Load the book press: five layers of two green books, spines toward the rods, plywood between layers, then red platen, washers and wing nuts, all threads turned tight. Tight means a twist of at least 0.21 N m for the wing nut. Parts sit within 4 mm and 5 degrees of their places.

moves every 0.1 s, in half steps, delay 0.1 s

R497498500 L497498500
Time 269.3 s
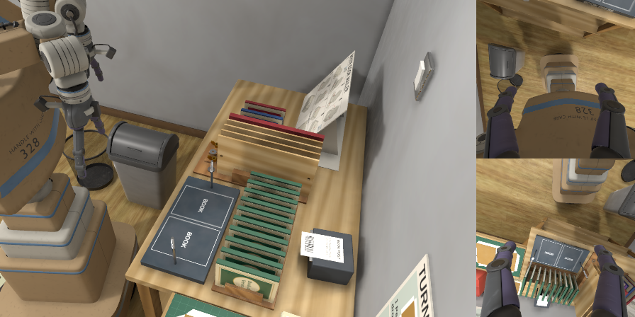C544 R426647403500600500501500600126t500426646i500574647e371592391 L408649465500600500498500400126t500575646i500426647e369593506

R497494500 L496494502e499496502
R496484502e500488503 L496484502e494482511
R496468502e500472503 L496470502e492466514
R496454502e498460506 L496456502e490454510
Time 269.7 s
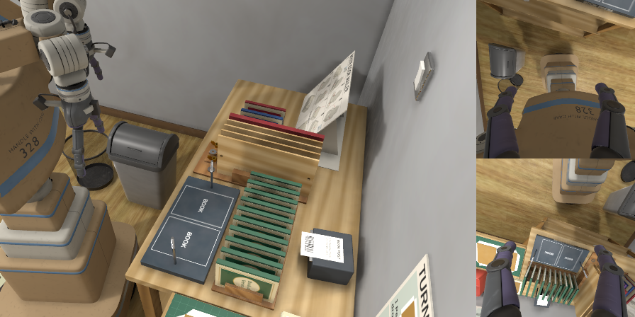C544 R425645403500600500501500600126t500426646i500574647e371591391 L408647465500600500498500400126t500575646i500426647e368591506

R498444503e498456509 L499444502e486450504
R498440503e498454506 L499438502498500499500e488452496
R497444500500500500500e499454502 L499442502e492452497
R498450499e503456500 L499450502e497452508
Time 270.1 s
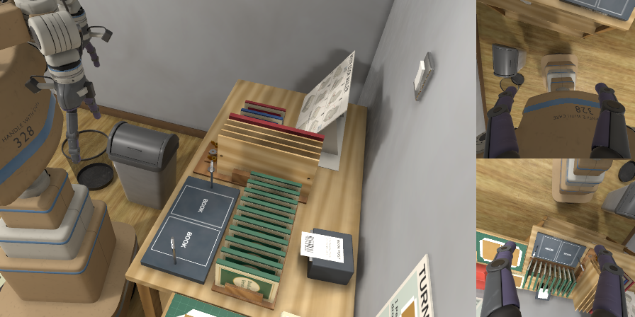C544 R425634403501600501501499600126t500426646i500574647e370581392 L408636465500600500498500400126t500575646i500426647e365581507

R500450500499500502500e503456502 L499452502e495450509
R499448502e502454501 L499450502e494450508
R498448503e502456501 L496450502e495452506
R497450500e503456502 L496450502e495450506
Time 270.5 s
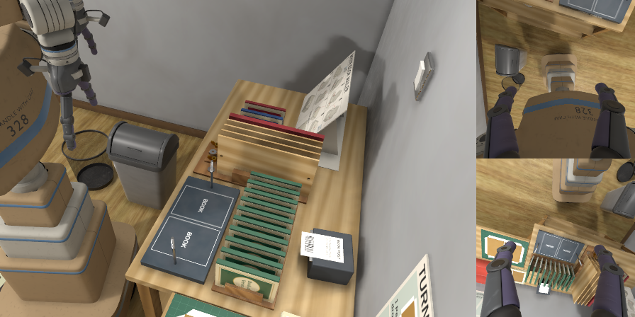C544 R425625403501600500501500600126t500426646i500574647e370572392 L408626465500600500498500400126t500575646i500426647e363571508

R499450502e504456501 L499450502e496452505
R499450502e502456501 L499452502e498452503
R497452500e505456504 L499456502e501452506
R496464499e510464497 L497470500e505458509
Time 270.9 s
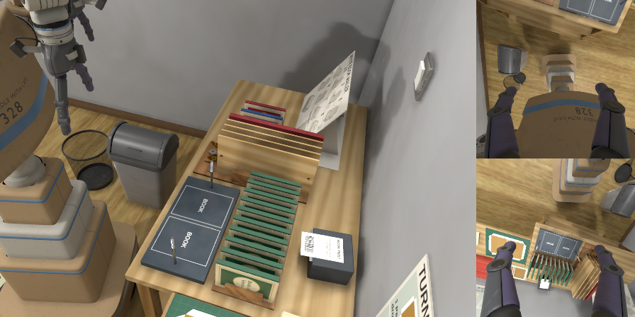C544 R425615403501600500501500600126t500426646i500574647e370562392 L408616465500600500498500400126t500575646i500426647e362560509

R496480502500500500500e508480499 L499482502e505476507
Re506496499 Le502494501
hold
hold
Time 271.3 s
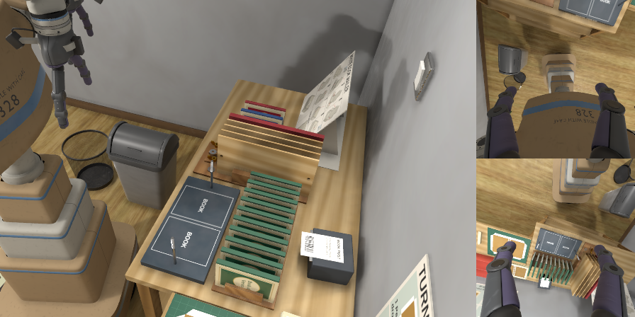C544 R425612403501600500502500600126t500426646i500574647e371557391 L408614465500600500498500400126t500575646i500426647e363555510

hold
hold
B503498497
B509494491
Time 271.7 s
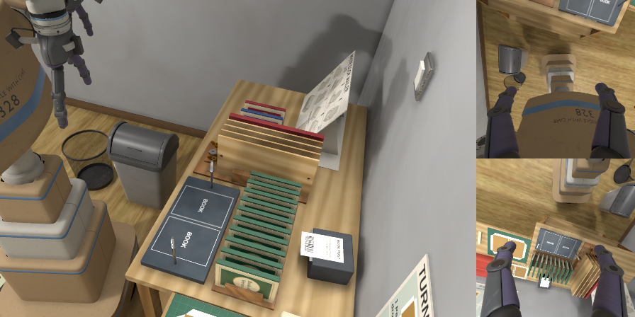C544 R425612403501600500502500600126t500426646i500574647e371557391 L408614465500600500498500400126t500575646i500426647e363555510

B517489484
B525483476
B532477468
B538473462
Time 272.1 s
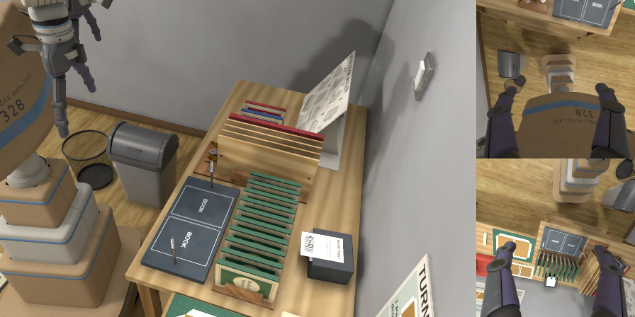C544 R430612394501600500507500600126t500426646i500574647e374557386 L416614456500600500493500400126t500575646i500426647e371555505

B542470459
B545469456
B545468455
B543469458
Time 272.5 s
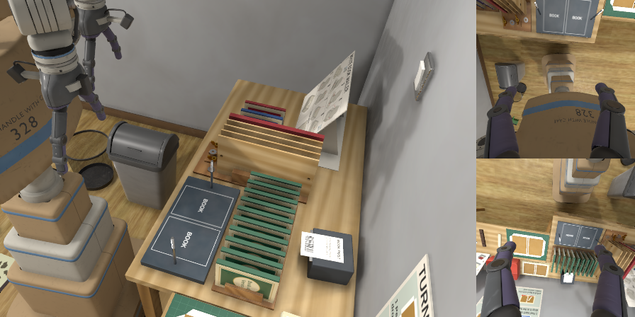C544 R439612369501600500519500598126t500426646i500574647e382557370 L433614433500600500481500402126t500575646i500426647e393555488

R493496502 B541471460
B537474464
B530479470
B523484477
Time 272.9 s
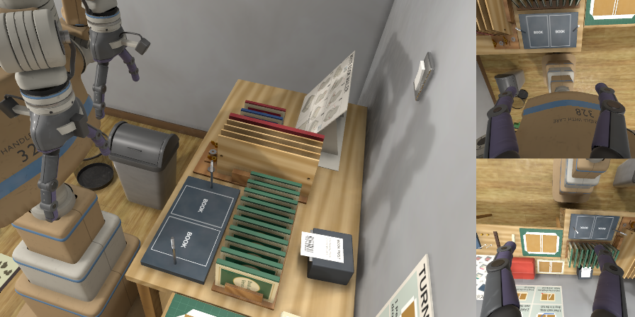C544 R444612346501600500529499596126t500426646i500574647e388557353 L445614411500600500470500404126t500575646i500426647e412555470

B515490486
hold
hold
hold
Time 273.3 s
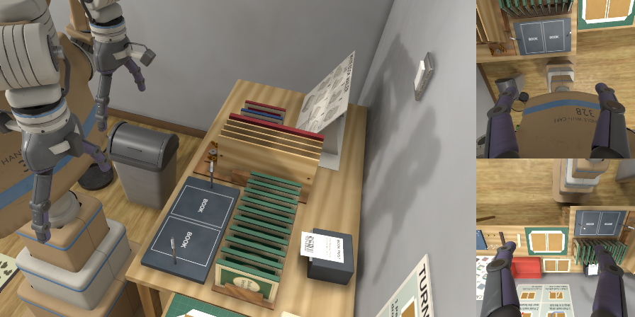C544 R445612339501600500533499595126t500426646i500574647e389557346 L449614403500600500467500406126t500575646i500426647e419555462

hold
hold
hold
hold
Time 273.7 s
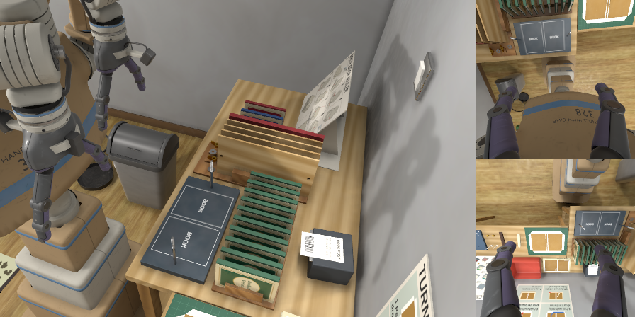C544 R445612339501600500533500595126t500426646i500574647e390557346 L449614404500600500467500406126t500575646i500426647e420555461

hold
hold
Rt500495498i500505498
Rt500486492i500515493
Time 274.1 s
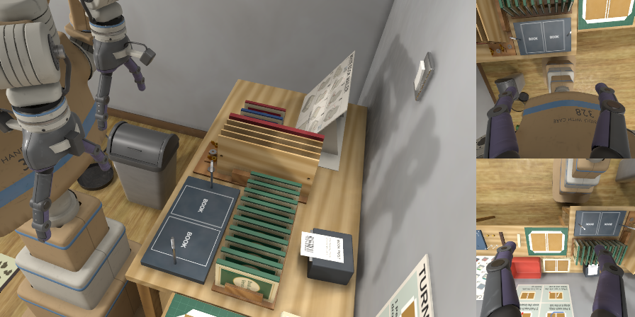C544 R445612340501600500533500595126t500426646i500574647e390557346 L449614404500600500467500406126t500575646i500426647e419555461

Rt500478485i500523486
Rt500477482i500524484
hold
Rt500493493
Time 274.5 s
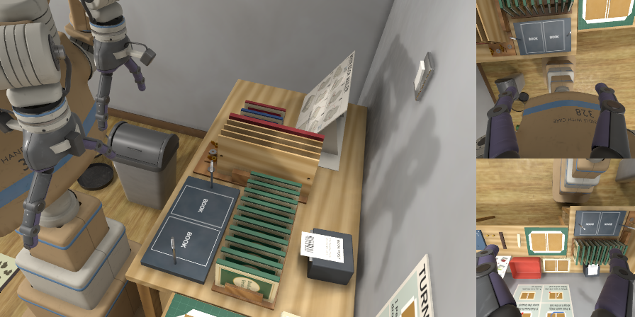C544 R445612340501600500533500595126t500402630i500597634e390557346 L449614404500600500467500406126t500575646i500426647e419555461

Ri500503497
hold
R499502502500498500500t500505504i500495503 L500500503t500495500i500506500
R503518502502488501500i500492506 L506504505498500499500t500488500i500512500
R508538506505476504500i500496503 L515512510497500498500t500488500i500512500
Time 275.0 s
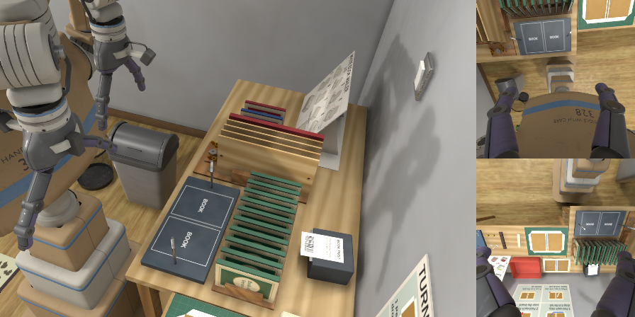C544 R445612340501600500533500595126t500398626i500602629e390557345 L449614404500600500467500406126t500574646i500426647e420555461

R521566512509458502500t500507505i500489507 L532522515497500495500t500490500i500511500
R536582518512446494500t500515509i500476512e525534400 L545532520493500492500t500493500i500511500e540504524
R553584529517442478500t500503503i500497502e521546386 L553538524493500489500t500495500i500511500e555508528
R564574538522448466500t500495497i500508494e517554391 L555540528493500489500t500495500i500511500e562512531
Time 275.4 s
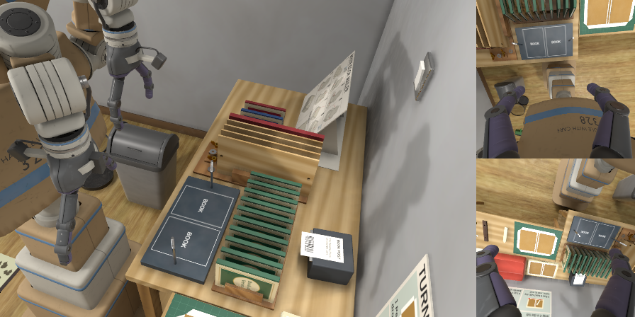C544 R450624342499600505506495600126t500408634i500588638e394561331 L455618406503600497467498406101t500560646i500442647e425555465

R566570542521454458500e515560400 L556542529493502489500t500494500i500511500e565518531
R561572543517460455500 L556542529493502489500t500493500i500511500e566522532
R543582549513458454500 L557542527493500489500t500492500i500511500
R524588560510452452500 L557542527491500488500t500492500i500512500
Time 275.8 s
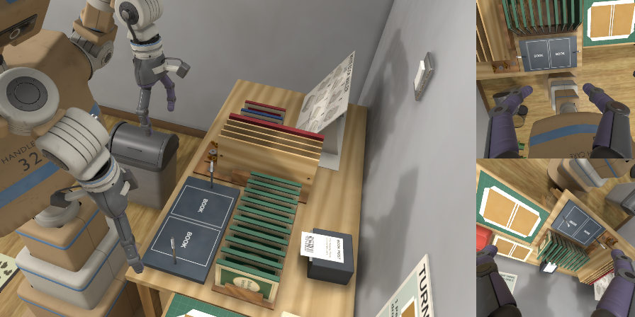C544 R464640350520596521470486594126t500404631i500595633e398572312 L467628411510599492466496406081t500552646i500455647e438558472

R505574562510454452500 L555540528491500488500t500492500i500512500
R493554561510460455500 L553540526493500489500t500492500i500512500
R488530547508470463500 L556540526493500489500t500492500i500512500
R491514531507482475500 L556542526493500489500t500489500i500513500
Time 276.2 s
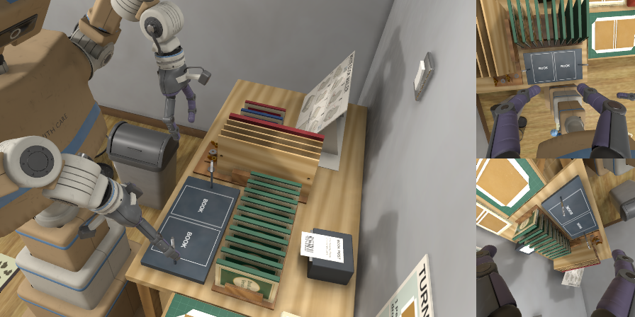C544 R467656362540584536439495579126t500403631i500595633e399585300 L480637416517598487466493406058t500543646i500468647e447562479

R495504516506492487500 L557542527493500489500t500488500i500506500
L557542527491500488500t500488500i500506500
L557542527491500488500t500487500e542538531
L557542527493500489500t500496499i500506498e544544532
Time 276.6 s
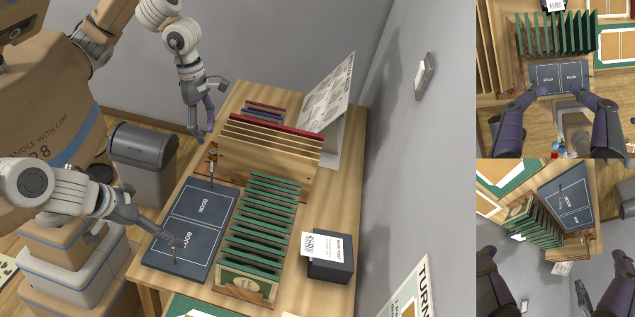C544 R467658366546578543432500573126t500403631i500595633e398589296 L492646421523595482465491407034t500529647i500479647e453567485

L557542527493500489500t500488495i500520492
L556542526491500488500t500496499i500505499e538544530
L557542527491500488500t500487496i500514494e538550533
L557542527491500488500t500501503i500490504
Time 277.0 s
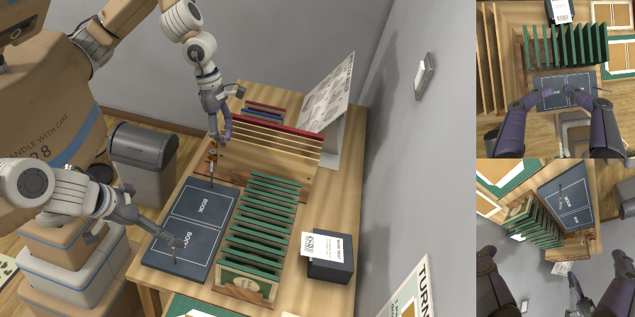C544 R467658366546578543432500574126t500403631i500595633e398589296 L505655426530593477464488407009t500518644i500492643e461576492

L556542526493500489500t500502502
L555540523493500489500e531556529
L557542525493500489500
L554544525493500489500
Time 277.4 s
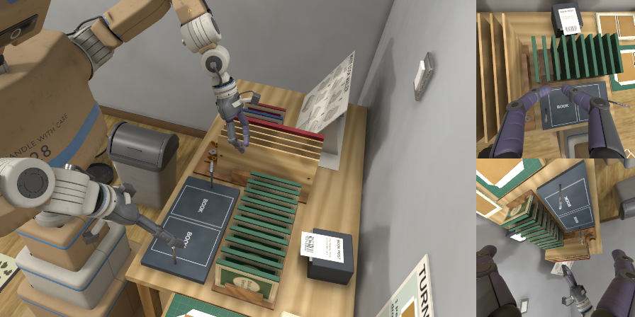C544 R467658366546578543432500573126t500403631i500595633e398589296 L517664431536589472463486408017t500518646i500484646e468586498

L546542519493500492500
R497498500 L539542513495500493500e520552513
L531542506497500495500
L523542503
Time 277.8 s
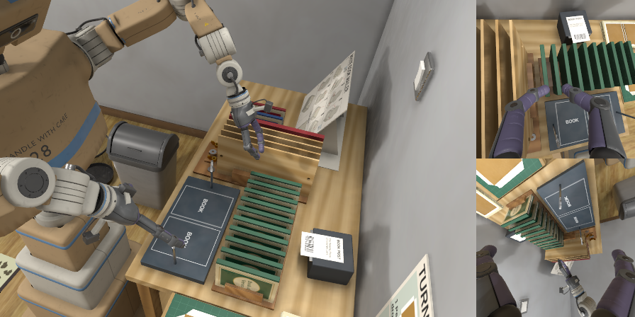C544 R467658366546578543432500573126t500403631i500595633e398589296 L528674435540586468462484409019t500518646i500482647e472596502

L520544500
L518544499
L518542499e515542491
L517538501e514540488
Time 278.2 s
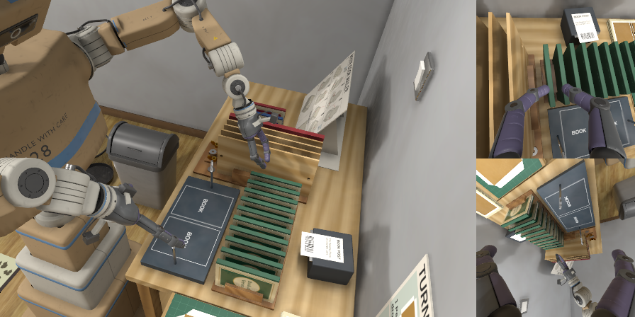C544 R467658366546578543432500573126t500403631i500595633e398589296 L533683435541585468462484409019t500518646i500482647e475603501

L513528500e510530490
L507516501
L501506498
L498500499
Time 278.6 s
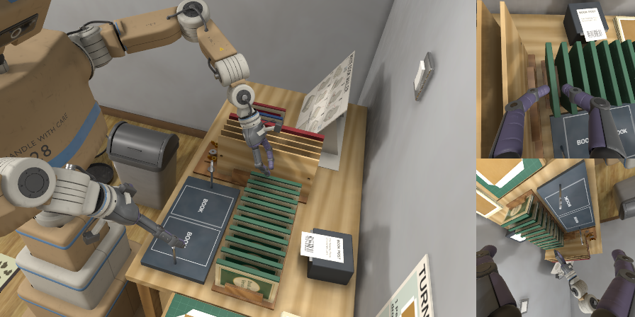C544 R467658366546578543432500573126t500403631i500595633e398589296 L536690435541585468462484409019t500518646i500482647e477609500

hold
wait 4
R496496499 L494494501
hold
hold
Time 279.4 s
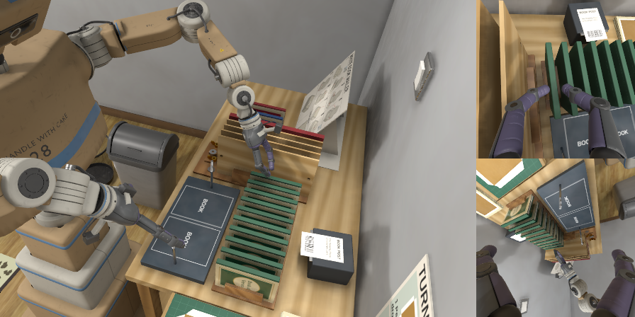C544 R467658366546578543432500573126t500403631i500595633e398589296 L536690435542585468462484409019t500518646i500482647e477609500

hold
L501502498
L504508498
L508518496497502500500
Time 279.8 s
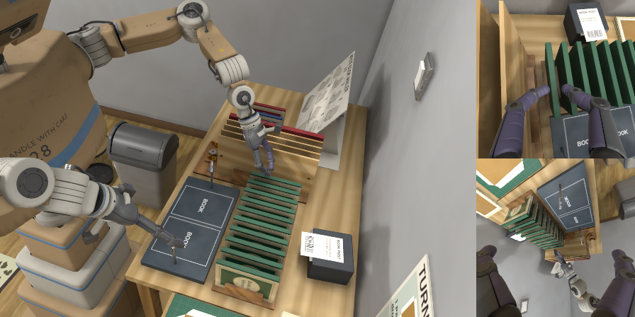C544 R467657366546578543432500573126t500403631i500595633e398589296 L536691435541585468462484409019t500518646i500482647e477609500

L514526496
L515530494497502500500
L515530494497502500500t500495500i500505500
L511522496
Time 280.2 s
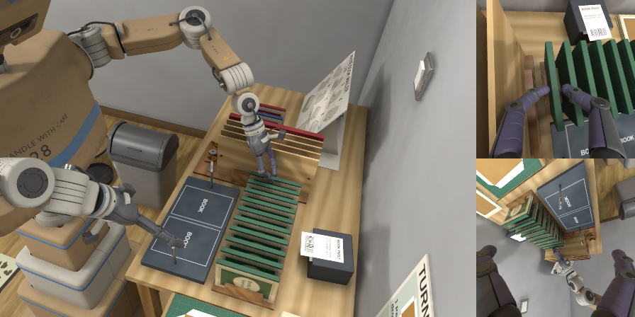C544 R467658366546578543432500573126t500403631i500595633e398589296 L540697434540585466461482410019t500518646i500482647e478613497

L507512498t500495500i500505500
Lt500495500i500505500
Lt500495498i500508497
L497498500t500484492i500524488
Lt500474484i500538475
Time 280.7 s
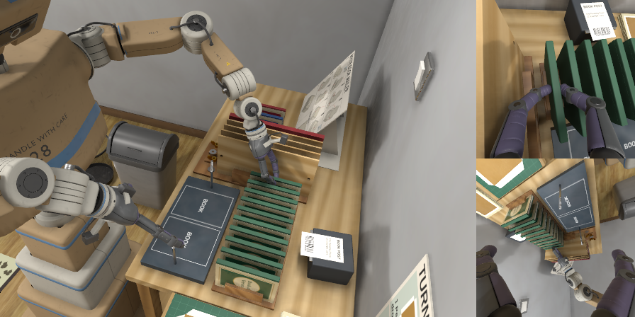C544 R466657366546578543432500573126t500403631i500595633e398589296 L541699433540585465461482410010t500513647i500487647e479616496

Lt500472483i500540472
Lt500472483
L497494500i500540473
L497484500
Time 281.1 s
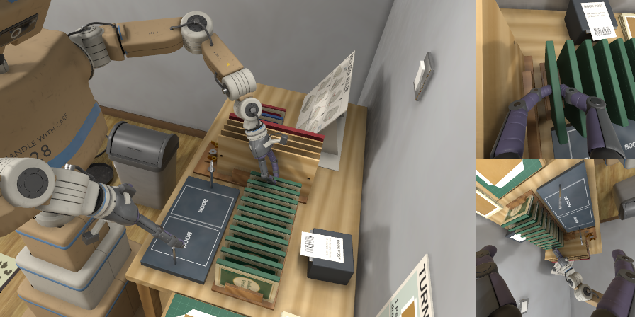C544 R467658366546578543432500573126t500403631i500595633e398589296 L541700434540585465461482410007t500511645i500488646e479616496

L496468499
L494446498497500500500
L491426495496502502500
L486410492495504503500
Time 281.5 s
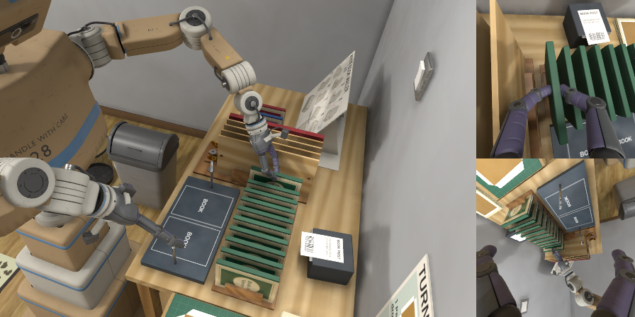C544 R467658366546578543432500573126t500403631i500595633e398589296 L541692434540584465461481410007t500512645i500488646e478613497

L477402487493506505500
L470402484491508505500
L460406479487510507500
L448424472483514512500
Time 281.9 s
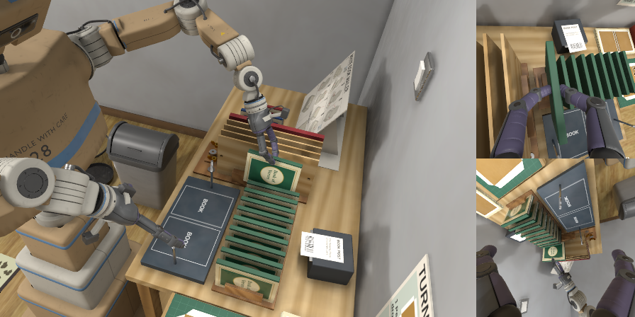C544 R467657366546578543432500573126t500403631i500595633e398589296 L536674431536583458458475413007t500511645i500488646e475604500

L436442462478518515500
R498498503 L425470456474522517500
R499498507 L414486450470524519500
R505496527 L410496449468526521500t500474485i500541472e498530529
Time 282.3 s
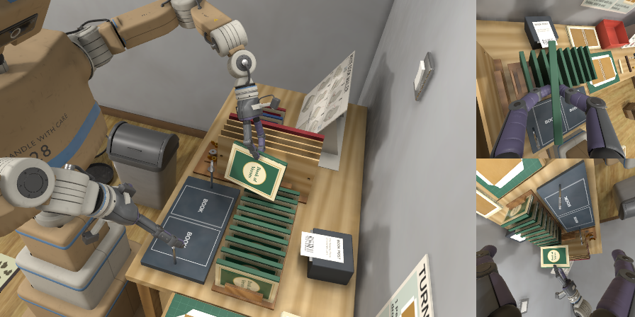C544 R467658367546578543432500573126t500403631i500595633e398589296 L523664422521578442451457424006t500511644i500488646e473602506

R511496544e533486536 L408498448467526520500
R515496565498498499500 L407500447467526520500
R519496576 L408500448468526521500
R515498568 L414500450470524519500
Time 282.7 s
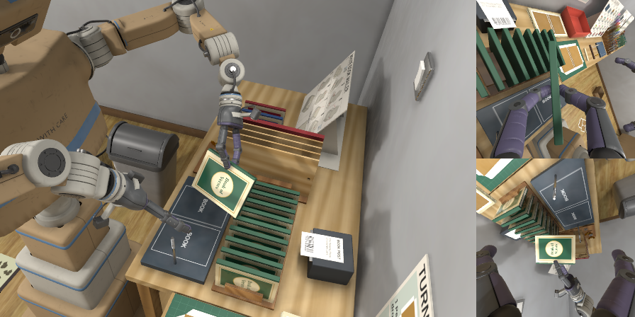C544 R470657377546578543432501573126t500403631i500595633e404586303 L504664411500565424446436445006t500511644i500488646e472608511

R510496549 L422500454471522518500
R504496524 L437498463477516513500
L457498474485512509500
L476498486
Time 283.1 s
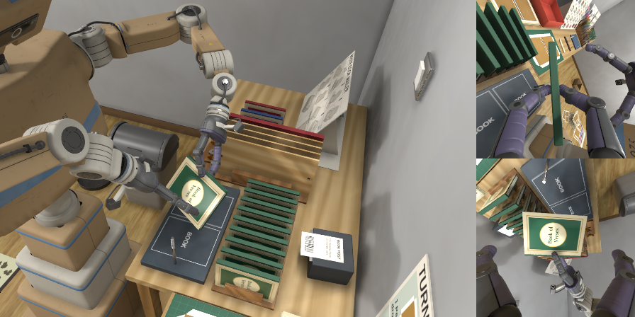C544 R472657386546578543432501573126t500403631i500595633e411585311 L490664402483550415448422464006t500511644i500488646e474617512

L489498494496502502500
R497498500
hold
L497496500499502502500
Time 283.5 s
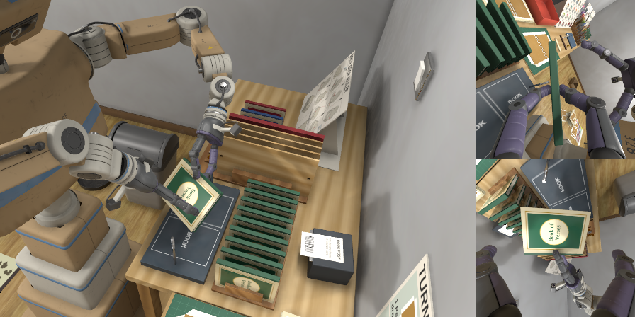C544 R472657386546578543431501573126t500403631i500595633e411585311 L488664401481548415448421467006t500511644i500488646e474618512

hold
hold
hold
hold
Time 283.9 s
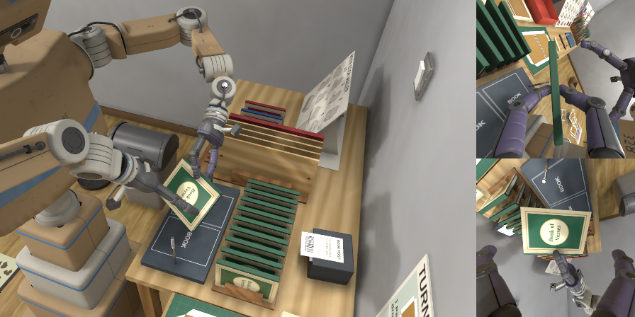C544 R472657386546578543431501573126t500403631i500595633e411585311 L488664401480548414449420468006t500511644i500488646e474619511

hold
R497496498
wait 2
R496498499
hold
R500504503499502502500t500501501i500499500
R509514512495504503500i500499500
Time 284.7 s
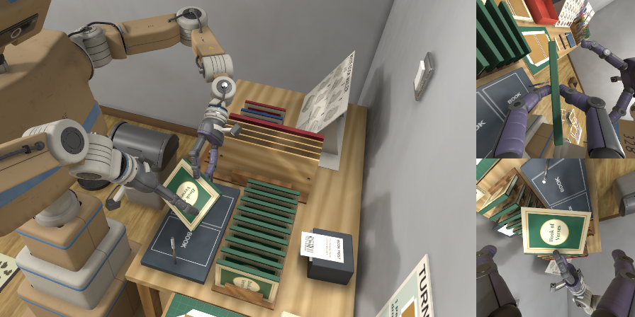C544 R472657386546578543432501573126t500403631i500595633e411585311 L488664401480548415449420468006t500511644i500488646e474619511

R518530522491506505500i500501500
R528546532487510507500i500502499e546508571
R530552534488510506500e546514577
R526548528492508504500 Lt500475486i500541471
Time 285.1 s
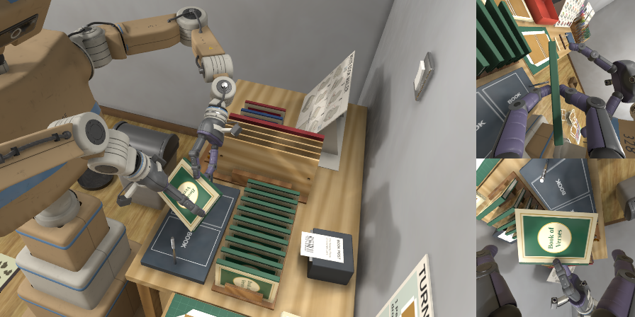C544 R477665390544583535435503576126t500404632i500596633e417586320 L488664401480548415449421468006t500511644i500488646e474619511

R518536519496504502500t500513510i500488508
R511522509
R503510502t500508505
Rt500501500i500494504
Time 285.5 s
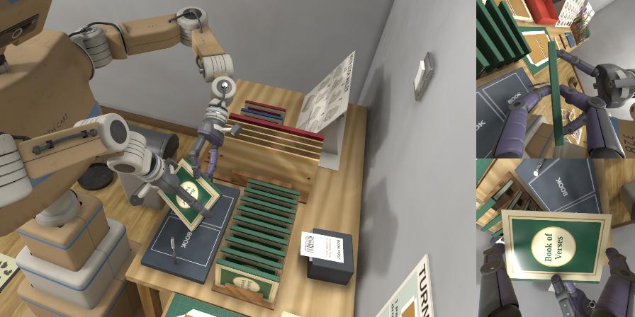C544 R481672394544584531437504578126t500414639i500587639e423590329 L488664401480548415449420468006t500511645i500488646e474619511

Rt500506503i500491504
R497498500t500513507i500483507
Rt500518508i500477508
hold
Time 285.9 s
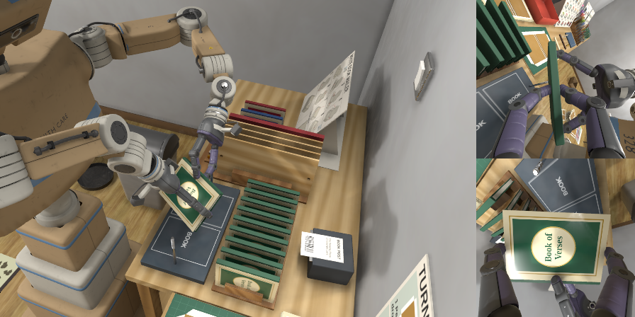C544 R481672394544584531437504578126t500414640i500585640e423590330 L488664401480548415448421468007t500511645i500488646e474619511

Rt500518507i500476508
Ri500476509
hold
Lt500486494i500523489
Lt500499500i500501500
Lt500502500i500498500
L497498498t500504500i500496500
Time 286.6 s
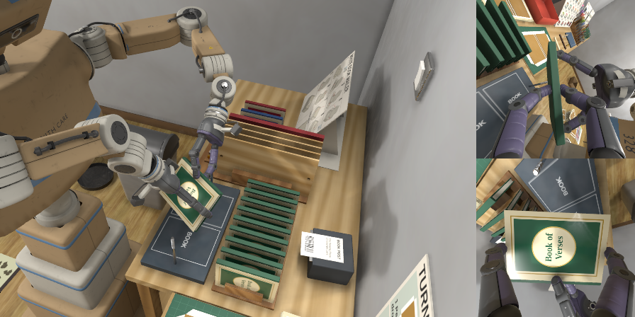C544 R481673394544584531437504578126t500416640i500585640e423590329 L488664402480548415448421468008t500512645i500487646e474619511

Lt500507500i500494500
Lt500508500i500493500
Li500493500
Lt500503500i500497500
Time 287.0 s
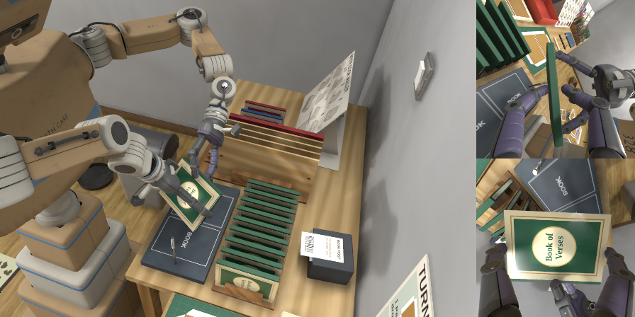C544 R481673394544584531437504578126t500416640i500585639e423590330 L488664401480548414449420468021t500519646i500481646e474619511

L499496502
L498494506i500501500
L500488516
L503480528
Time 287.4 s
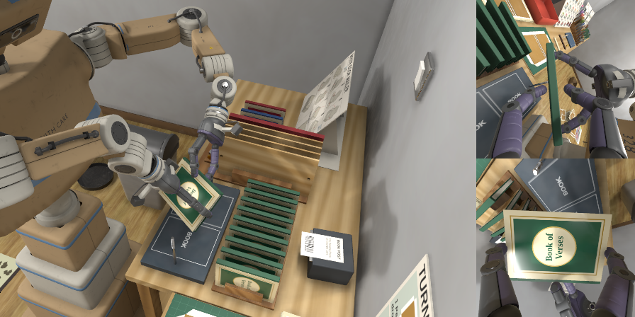C544 R481673394544584531437504578126t500416640i500585639e423590330 L488664402480548414449420468027t500522645i500478646e474619512

L506466538
R496496499500502500500 L508450542
R496498499503512505500 L509438540502498497500t500498500i500504499
R496500499510526513500 L514438534505496497500t500489497i500518494
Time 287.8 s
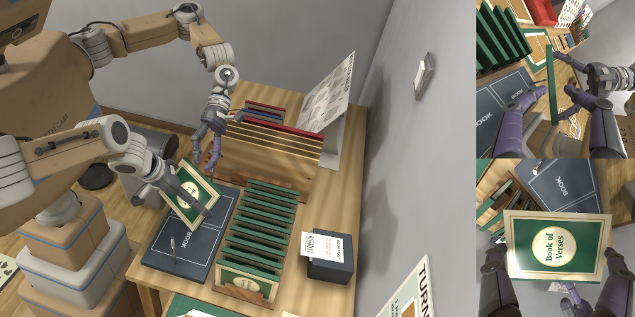C544 R481673394544584531437504578126t500416640i500585639e423590330 L490657409480547414449420468026t500522646i500479646e470616518

R496504499517542521500 L526458528513490493500t500496499i500506498
R497506498522560530500 L541492525520484488500t500486495i500520492
R496508499527572537500 L553526524528478481500t500504502i500492503
R496510499529576538500e514522511 L561552525533474478500i500492504e506472477
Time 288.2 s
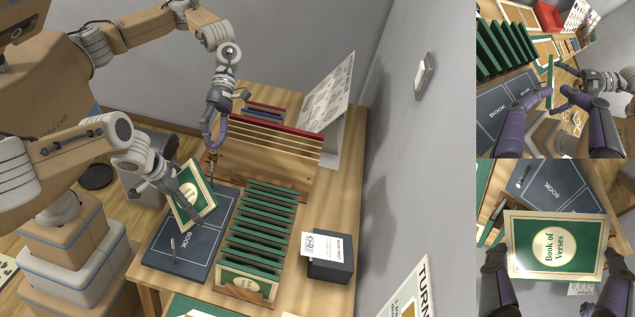C544 R481674394540587528463487592126t500416640i500585639e425593331 L496650416489555417447426458007t500514644i500490643e468610520

R494510498529576538500 L567564525536470477500
R494508498529578538500 L569568526537470476500
R494510498526580538500 L571568526538470474500
R493510499523580536500 L570568524535470474500
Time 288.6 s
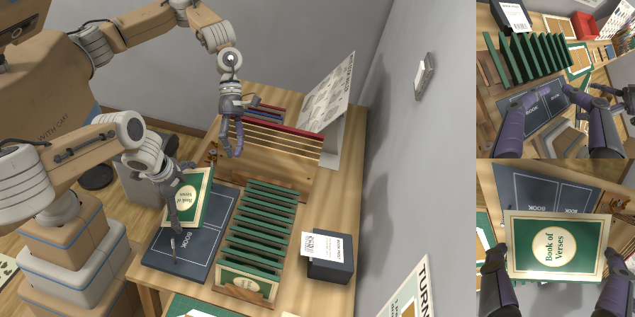C544 R480677394530591527522465591126t500416640i500585639e428598332 L511663422513573433448447433019t500518646i500483646e470606515

R493510502518580535500 L565568524533470478500
R493510502516584535500e512518530 L561570520529474479500
R494510501511584534500 L551564510522482485500
R494508498507584533500 L537558501513490490500
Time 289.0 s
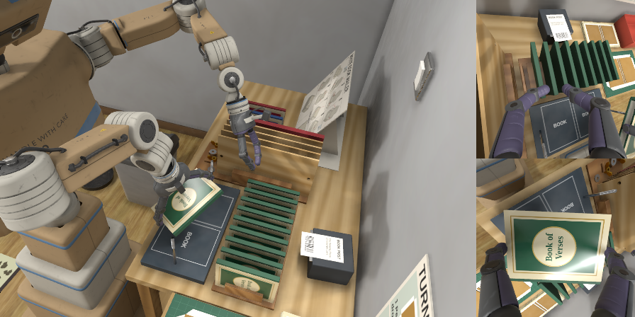C544 R479680395521594526576468556126t500416640i500585640e430603335 L526678427535582455457472414020t500519646i500482647e474606505

R493510499507582533500 L527548495
R494512501508582535500 L515538494502498497500
R493522499508572529500 L508522496
R494536498505558522500
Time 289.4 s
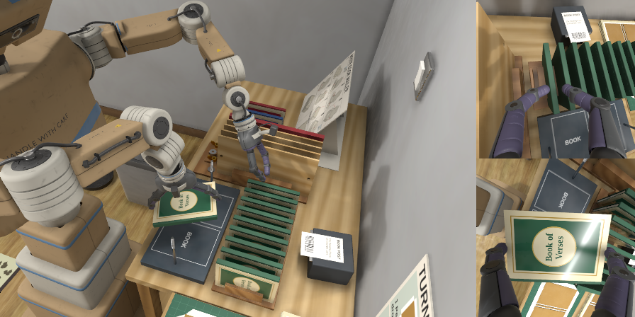C544 R479683395511597521599489501126t500416640i500585639e432608342 L532689428541583462460479411020t500519646i500482647e477611499

R494554498503536512500
R496570499502518507500
R497582498
R497584498
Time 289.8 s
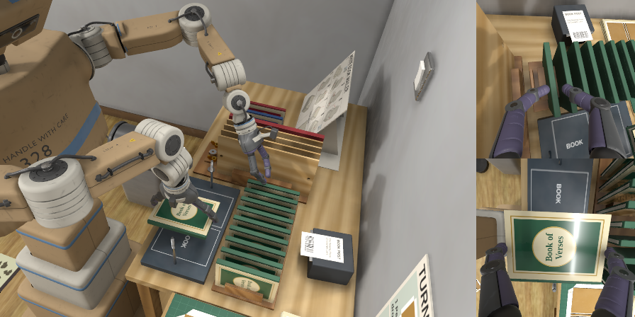C544 R478694395505597522596501471126t500416640i500585639e434617345 L533690427541583462460479411020t500519646i500482647e477611498

R497586498498500499500e502550514
R496580499e499546517
R496564499e496540512
R497546498e495532509
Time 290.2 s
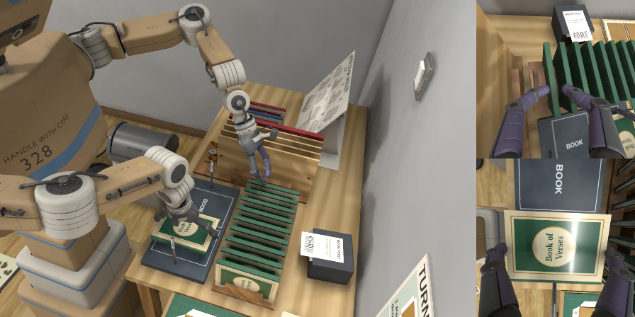C544 R478712395505598521596502471126t500416640i500585639e435627347 L533690427541583462460479411020t500519646i500482647e477611498

R497524498e497518508
R497506498
R496498499
hold
